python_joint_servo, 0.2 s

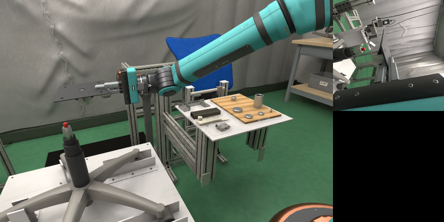R joints -44 10 111 122 48 -44, 558 665 268, 13 99 -1, 0 1 100, 3. Base. Camera -86 669 471, 85 -30 -43, -35 -94 -3
arm.servo_j([-0.760, 0.175, 1.936, 2.134, 0.835, -0.766])
arm.gripper.move(0.003)
base.move(0.000, 0.000, 0.000)

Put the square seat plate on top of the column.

arm.servo_j([-0.844, 0.228, 1.890, 2.258, 0.781, -0.857])
arm.gripper.move(0.000)
